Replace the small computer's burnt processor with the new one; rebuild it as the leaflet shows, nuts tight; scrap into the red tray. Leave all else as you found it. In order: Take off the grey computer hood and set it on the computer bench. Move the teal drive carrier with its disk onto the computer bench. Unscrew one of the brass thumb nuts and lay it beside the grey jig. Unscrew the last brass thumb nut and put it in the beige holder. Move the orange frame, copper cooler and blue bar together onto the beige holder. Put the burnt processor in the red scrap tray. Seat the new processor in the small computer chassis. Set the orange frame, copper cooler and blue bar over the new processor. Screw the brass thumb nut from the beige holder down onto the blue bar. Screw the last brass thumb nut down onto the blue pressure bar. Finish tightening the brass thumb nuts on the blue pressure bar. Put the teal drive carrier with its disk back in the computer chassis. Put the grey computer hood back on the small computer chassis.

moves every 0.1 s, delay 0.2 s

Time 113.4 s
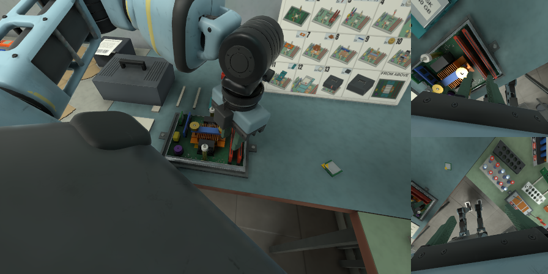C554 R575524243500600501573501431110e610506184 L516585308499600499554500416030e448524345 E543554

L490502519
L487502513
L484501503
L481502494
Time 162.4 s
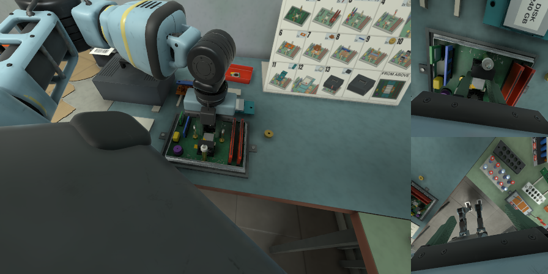C554 R575524243500600501573501431110e610506184 L503595321500600500598500483034e429534345 E543554

hold
L500497500
L500491500e502492499
L501480500
L500471501
L497466509
L494466519500500500540
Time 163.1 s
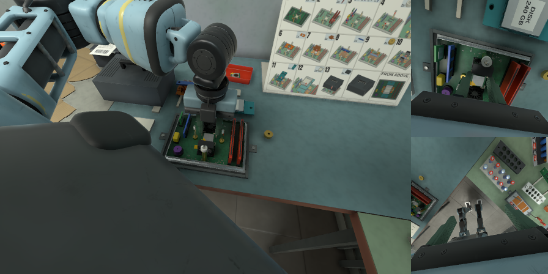C554 R575524243500600501573501431110e610506184 L503591321500600500598500483034e429532345 E543554

L490479532500500500540
L486493543500500501540
L484500548500500501540
L484501548500500500535e483502495
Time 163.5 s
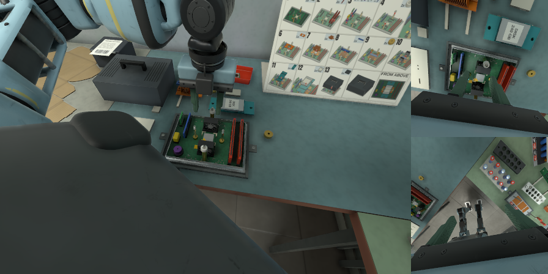C554 R576524243499600501573501431110e610506184 L500578329500600500598500483052e424529343 E543554

L484501547
L484500547
L485502547
L486507544
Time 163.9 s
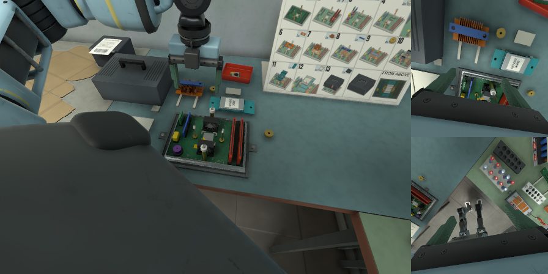C554 R575523243499600501573501431110e610506184 L493577350500600500598500483102e417529341 E543554

L490515532
L494521520
L497520509
L499513503
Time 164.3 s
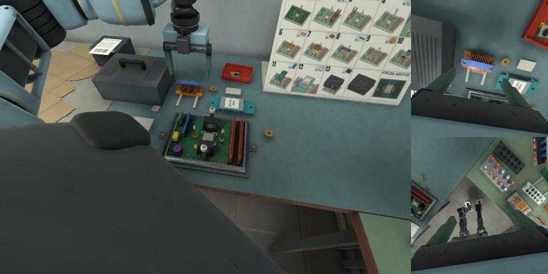C554 R575523243500600501573501431110e610506184 L488580368500600500598500483102e415532341 E543554

L500506500
hold
hold
hold
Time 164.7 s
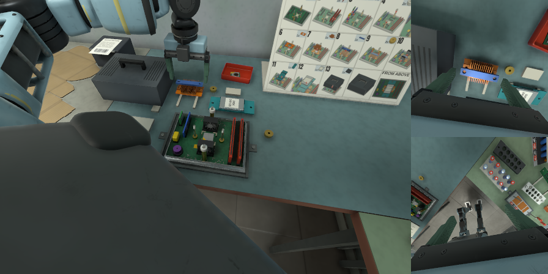C554 R575523243500600501573501431110e610506184 L487586371500600500598500483102e415534341 E543554

L500505500500501500500e501496501
L500511500500502500500e501499500
L501518500
L500523500
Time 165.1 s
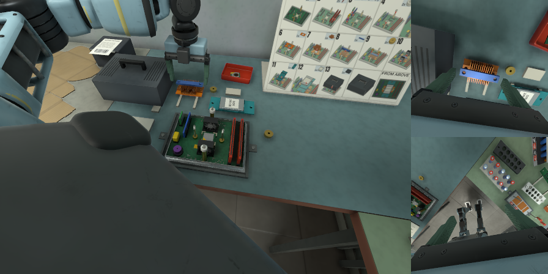C554 R575523243500600501573501431110e610506184 L487588371500600500598500482102e415534341 E543554

L500518500
L500512500
L500506500
hold
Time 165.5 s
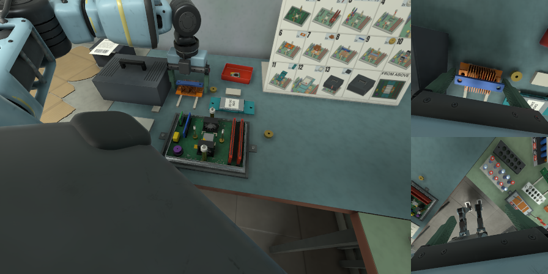C554 R575524243500600501573501431110e610506184 L487597371500600500598500481102e415536341 E543554

L500500500
hold
L500500500500500500494
hold
L500500500500500500494
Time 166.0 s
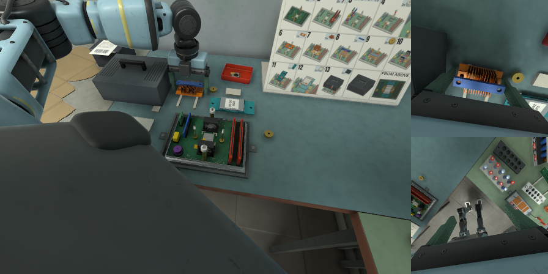C554 R575524243500600501573501431110e610506184 L487598371500600500598500481101e415537342 E543554

hold
L500500500500500500494
hold
L500499500
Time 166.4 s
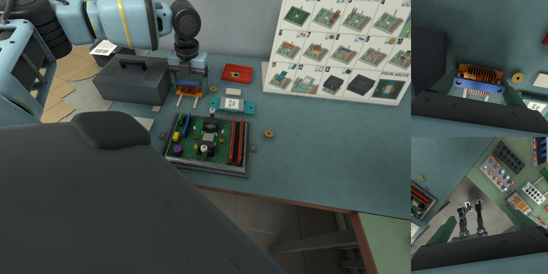C554 R575524243500600501573501431110e610506184 L487598371500600500598500481091e415537342 E543554

L500495500
L500489500
L501480499
L502471496
L504464488
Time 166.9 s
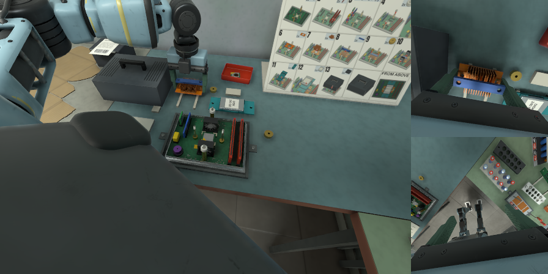C554 R575524243500600501573501431110e610506184 L487595371500600500598500481091e415536341 E543554

L506463479
L510471467e502487499
L513483458
L513493453
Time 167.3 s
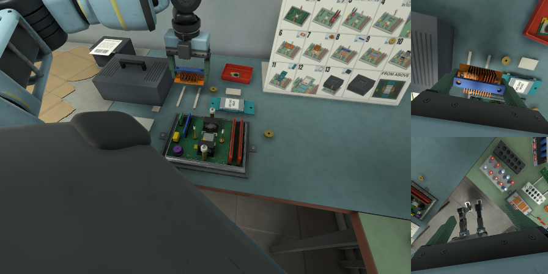C554 R575524243500600501573501431110e610506184 L489582365500600500598500481091e415533341 E543554

L513498452
L514499452
L514499453
L514499453e517493504
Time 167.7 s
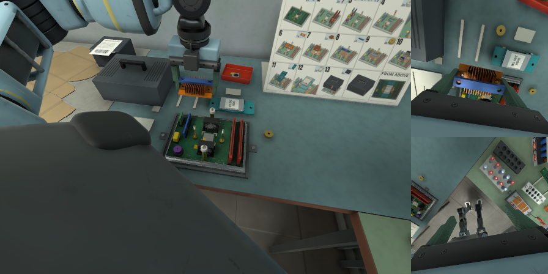C554 R575524243500600501573501431110e610506184 L494577346500600501598500481091e417530342 E543554

L513501454e520492504
L511504462e521493503
L508508472
L505510485
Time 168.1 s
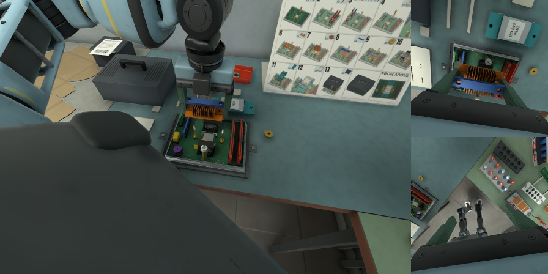C554 R575524243500600501573501431110e610506184 L500578323500600501598500481091e425528343 E543554

L502510494
L500506499
hold
hold
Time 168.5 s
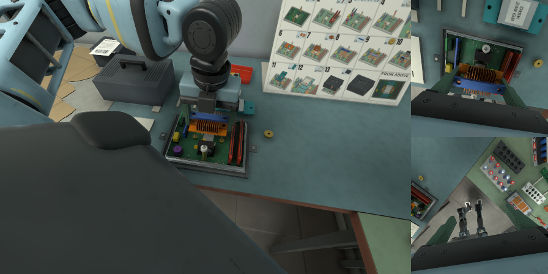C554 R575524243500600501573501431110e610506184 L502582317500600500598500481091e430528344 E543554

hold
L500501501
L500504502500501500500
L500506501
L500506500
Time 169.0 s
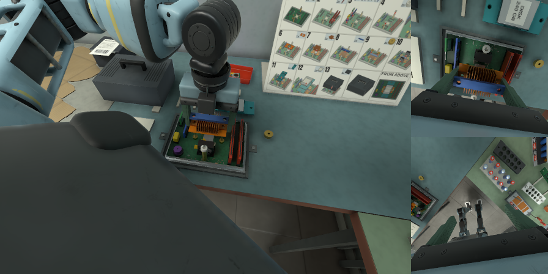C554 R575524243500600501573501431110e610506184 L502583318500600500598500481091e429528344 E543554

L500506500
L500505500
hold
L501502501
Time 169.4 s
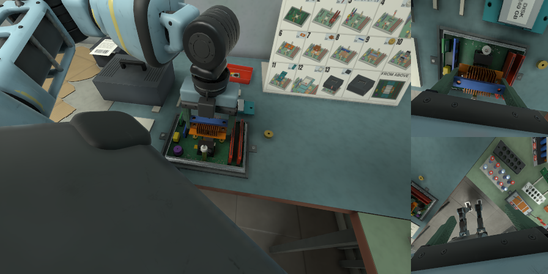C554 R575524243500600501573501431110e610506184 L502586318500600500598500480091e429530345 E543554

hold
L500500501
L500500501
L500504501
L500509501
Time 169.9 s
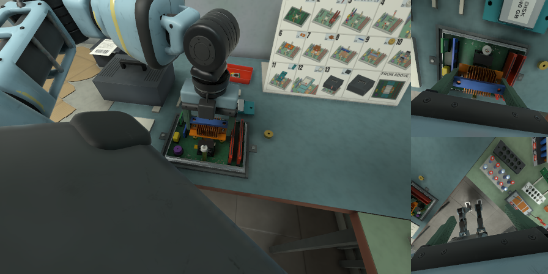C554 R575524243500600501573501431110e610506184 L502586318500600500598500480091e430530345 E543554

L500515501
L500518501
L500516501
L500511501
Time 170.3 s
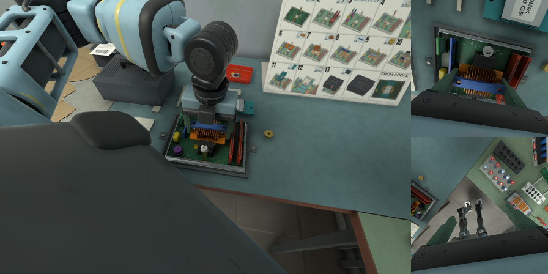C554 R575524243500600501573501431110e610506184 L502590318500600500598500480091e430532345 E543554

L500505501
hold
hold
L500501501500500500510
L500501501500500500506
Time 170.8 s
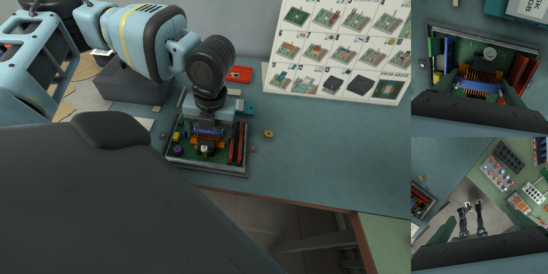C554 R575524243500600501573501431110e610506184 L502596318500600500598500480091e430534345 E543554

hold
hold
L500497499
L500492500
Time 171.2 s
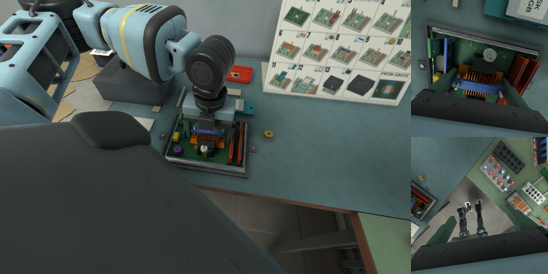C554 R575524243500600501573501431110e610506184 L502596318500600500598500481097e430535345 E543554

L501483500
Re500500499 L501473500e499485499
L501467508
L502466522
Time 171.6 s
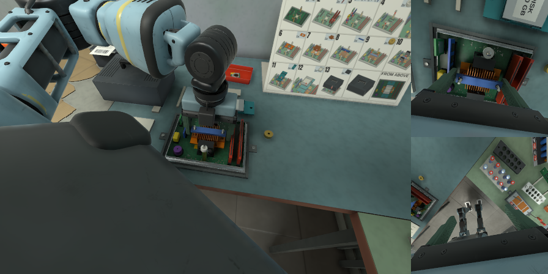C554 R575524243500600501573501431110e610506184 L502590318500600500598500480097e430533345 E543554

L503475535500500500494
L504488545
L505498551500499500494
L505501553e501499500
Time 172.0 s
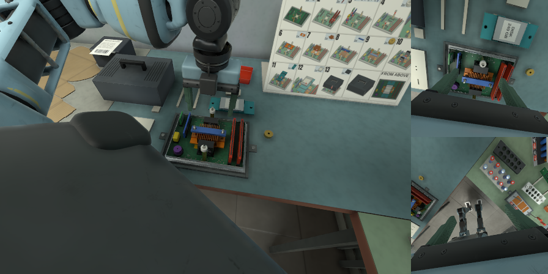C554 R575524243500600501573501431110e610506184 L503578329500600500598500480091e428528344 E543554

L505501553500499500494e506499501
L505500553e510502502
L505507551501499500494e514504503
L505517547e514507503
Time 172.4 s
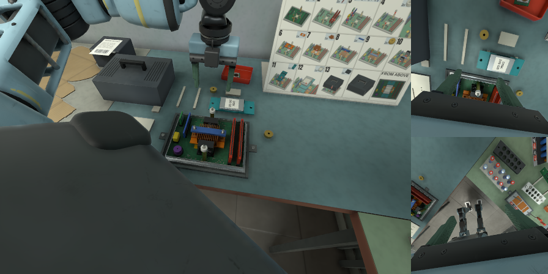C554 R575524243500600501573501431110e610506184 L505578352500600499598500482079e428528344 E543554

L504525537501500500494e512508502
L502532522
L501529511501500500494
L500521503
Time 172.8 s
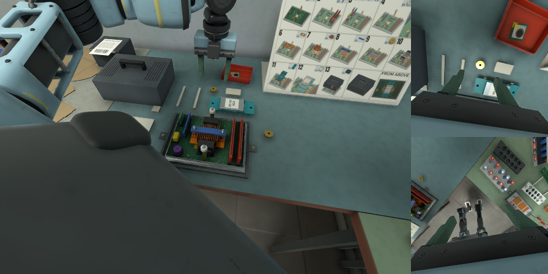C554 R575524243500600501573501431110e610506183 L507584369500600499598500482067e434531345 E543554

L500511501501500500494
L500504500
L500501500500500500494
hold
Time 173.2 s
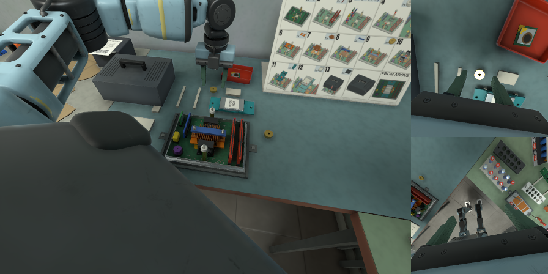C554 R575524243500600501573501431110e610506184 L507593372500600500598500482055e435534346 E543554

L500500500500500500494
hold
L500500499500500500494
hold
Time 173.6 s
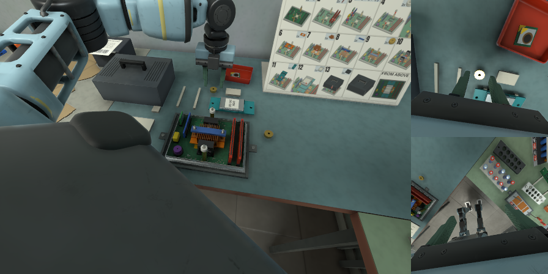C554 R575524243500600501573501431110e610506184 L507593372500600500598500482043e435535346 E543554

L500503500
L501506500
L501509499
L500510499
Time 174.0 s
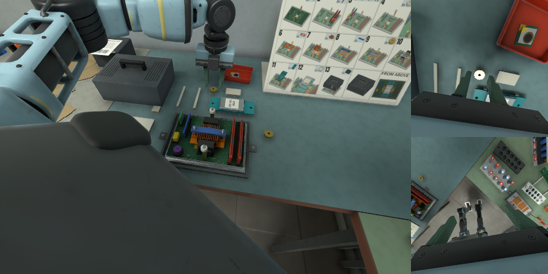C554 R575524243500600501573501431110e610506184 L507594372500600500598500482037e435535346 E543554

L500508500500500500497
L500506501
L500503500
hold
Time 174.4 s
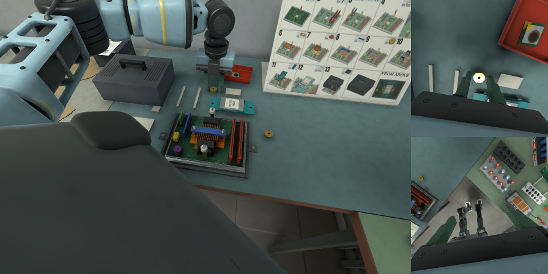C554 R575524243500600501573501431110e610506184 L508597371500600500598500482034e435536346 E543554

hold
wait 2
L500500500500500500495
hold
hold
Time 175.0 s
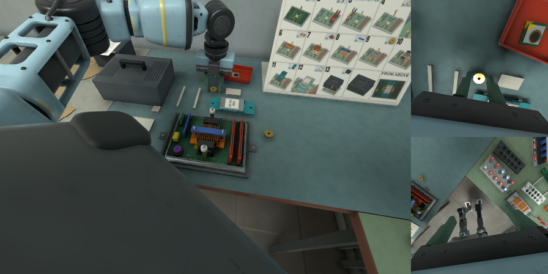C554 R575524243500600501573501431110e610506184 L508598371500600500598500482034e435537346 E543554

L500500500500500500495
hold
L500500500500500500495
hold
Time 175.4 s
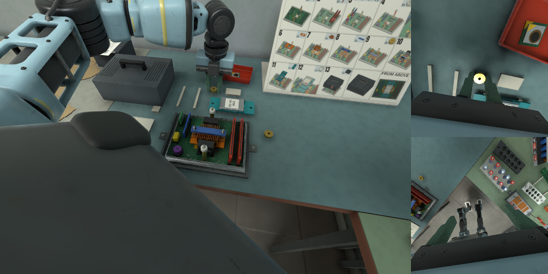C554 R575524243500600501573501431110e610506184 L508598371500600500598500482025e435537346 E543554

hold
L500499500
L500495500
L500489500
L500479500
L499470498
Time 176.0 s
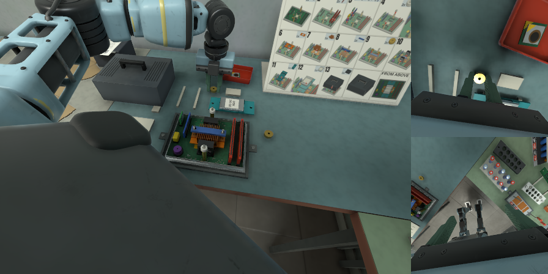C554 R575524243500600501573501431110e610506183 L508597371500600500598500482024e435536346 E543554

L498463490e495483499
L495462480e490483497
L491471468500499500500e485489497
L488483458e480494496
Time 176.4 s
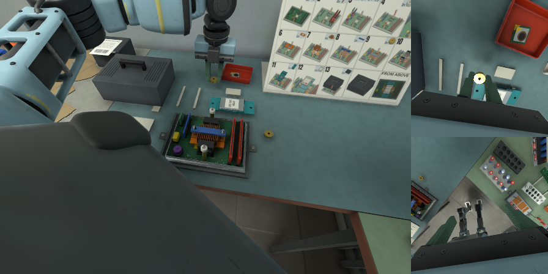C554 R575524243500600501573501431110e610506183 L507585370500600500598500482024e434532345 E543554

L488493453e480497496
L487499451e482499496
L487500451499499500500
L487500451
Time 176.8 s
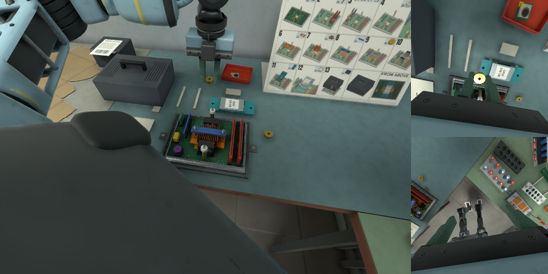C554 R576524243499600501573501431110e610506184 L503577356500600501599500483024e426529344 E543554

L488500451
L488501454
L490505462499499500500
L493509472
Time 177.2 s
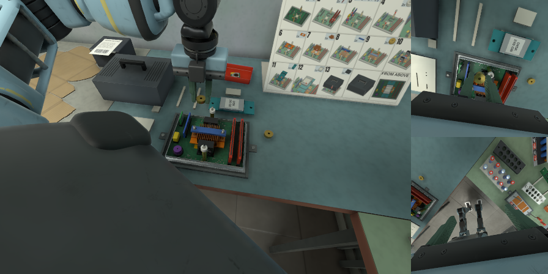C554 R575524243500600501573501431110e610506184 L496577332500600501599500484024e420528342 E543554

L496511484
L498510494
hold
hold
